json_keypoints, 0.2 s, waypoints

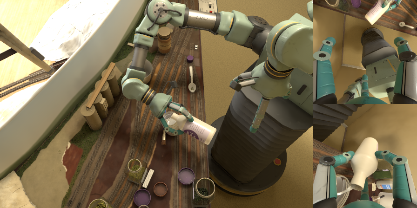R 449 -168 1097, -26 92 -28, 79 37 48, 58, tips 0 -36 146, 31 17 146, -35 20 146. L 365 -5 1358, 0 0 -100, 0 -100 0, 142, tips 0 82 147, 71 -41 147, -71 -41 147. Camera 801 89 2031, -31 -37 -88, -73 69 -3
{"right": {"points": [480.2, -278.8, 1131.6, 417.8, -182.7, 1078.6, 479.9, -153.4, 1116.4], "thumb": [0.0, -36.0, 145.7], "index": [30.8, 17.3, 145.7], "middle": [-35.2, 19.6, 146.1]}, "left": {"points": [365.0, -4.6, 1477.7, 364.8, -85.6, 1357.6, 364.5, 76.5, 1357.7], "thumb": [0.0, 82.0, 146.6], "index": [71.1, -41.0, 146.5], "middle": [-71.1, -41.0, 146.5]}}

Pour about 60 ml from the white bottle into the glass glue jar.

{"right": {"points": [480.0, -279.0, 1131.8, 423.4, -180.1, 1082.7, 473.8, -156.4, 1113.4], "thumb": [0.0, -9.1, 135.7], "index": [0.5, -0.1, 130.8], "middle": [-0.6, 0.2, 130.2]}, "left": {"points": [364.7, -4.5, 1477.6, 364.7, -85.6, 1357.7, 364.4, 76.5, 1357.6]}}
